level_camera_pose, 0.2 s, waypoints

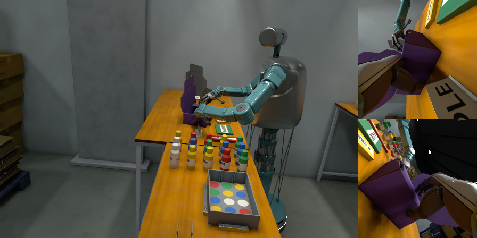R 205 581 1920, -66 68 -31, -26 -60 -76, 54, tips 15 12 124, 21 82 125, 4 81 125. L 129 637 1697, -46 81 37, -30 25 -92, 6, tips 14 -37 123, 21 -57 124, 5 -59 125. Base. Camera 658, 2 34 94, 100 -6 0
R551645730434568469474440424054t500500500i500500500m500500500 L532659674454581537470525408006t500500500i500500500m500500500 B500500500

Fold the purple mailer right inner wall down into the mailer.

R551646730435570469474441423048t500505500i501499500m500495500 L532662674453580537469524408000t501494498i500502499m499502499
